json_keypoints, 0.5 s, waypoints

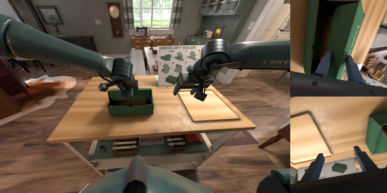R 456 -206 1013, 43 -1 -90, 2 100 0, 70. L 508 46 988, 59 0 -81, 81 0 59, 35. Base. Camera 114 -6 1282, 77 -5 -64, -6 -100 0
{"right": {"points": [404.6, -204.9, 1121.9, 454.9, -250.5, 1013.3, 456.5, -160.9, 1013.4]}, "left": {"points": [436.5, 46.2, 1085.0, 529.6, 45.9, 1004.5, 485.4, 46.1, 972.1]}, "base": [0.0, 0.0, 0.000]}

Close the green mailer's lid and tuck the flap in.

{"right": {"points": [404.7, -204.8, 1121.8, 455.1, -250.5, 1013.3, 456.7, -160.8, 1013.3]}, "left": {"points": [415.3, 44.3, 1054.9, 521.8, 44.1, 987.6, 463.1, 44.1, 938.3]}}
